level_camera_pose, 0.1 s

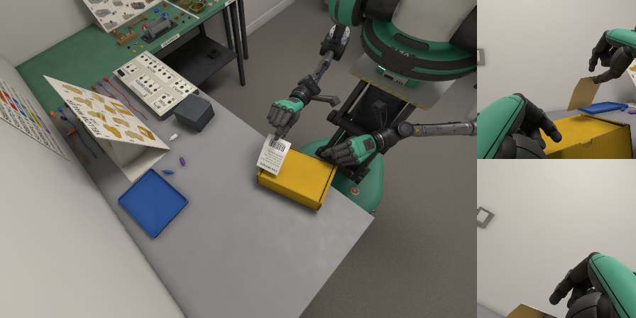R 53 582 392, -46 49 -74, -36 -86 -35, 6, tips 14 32 124, 16 61 125, 6 43 74, -10 40 66, -21 39 60. L 212 677 384, -82 57 8, 50 63 59, 12, tips 15 -28 124, 15 -67 126, 7 -44 74, -9 -40 66, -21 -39 59. Base. Camera 1559, -10 87 48, 99 12 0
R513645348454549426464414465006t500500500i500500500m500500500r500500500l500500500 L553669346418557508550563559012t500500500i500500500m500500500r500500500l500500500 B500500500

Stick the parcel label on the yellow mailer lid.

Rl501500499 L556674348419559499546565561012r500499500
